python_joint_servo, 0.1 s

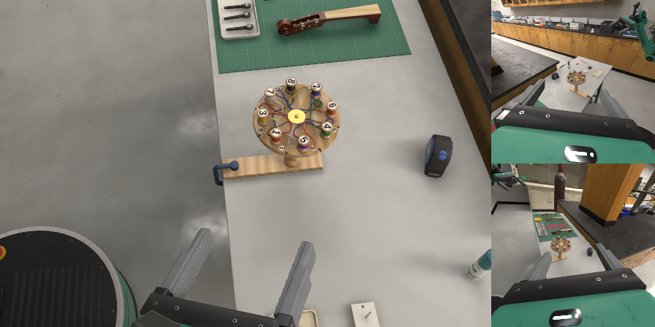R joints 45 38 -10 106 -88 72 -43, 638 -219 437, 46 85 -28, 87 -36 33, 90. L joints 18 57 22 106 -68 76 -46, 543 431 428, 56 -78 -29, -83 -53 -18, 110. Torso joints 671. Camera 626 -370 857, 3 50 -87, 99 -11 -2
right.servo_j([0.792, 0.672, -0.173, 1.853, -1.534, 1.249, -0.749])
right.gripper.move(0.090)
left.servo_j([0.306, 1.003, 0.380, 1.855, -1.185, 1.329, -0.801])
left.gripper.move(0.110)
torso.move(0.671)

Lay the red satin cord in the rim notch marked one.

right.servo_j([0.847, 0.671, -0.286, 1.889, -1.683, 1.255, -0.536])
right.gripper.move(0.081)
